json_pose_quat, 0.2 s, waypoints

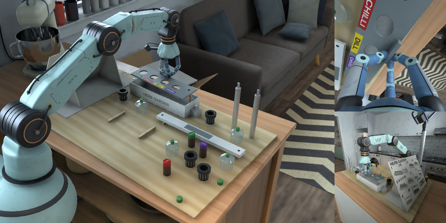R 662 -35 126, 2 1 -100, 100 -5 2, 3, tips 0 -15 146, 3 5 145, -7 5 143. Base. Camera -524 -929 889, 67 51 -54, 60 -80 0
{"arm": {"position": [0.662, -0.035, 0.126], "rotation": [0.006, 0.725, 0.688, 0.011], "gripper": 0.003, "thumb": [0.000, -0.015, 0.146], "index": [0.003, 0.005, 0.145], "middle": [-0.007, 0.005, 0.143]}, "base": [0.000, 0.000, 0.000]}

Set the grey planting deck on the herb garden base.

{"arm": {"position": [0.662, -0.037, 0.121], "rotation": [0.004, 0.726, 0.688, 0.005], "gripper": 0.023, "thumb": [0.000, 0.010, 0.130], "index": [-0.025, -0.015, 0.118], "middle": [0.018, -0.010, 0.122]}}
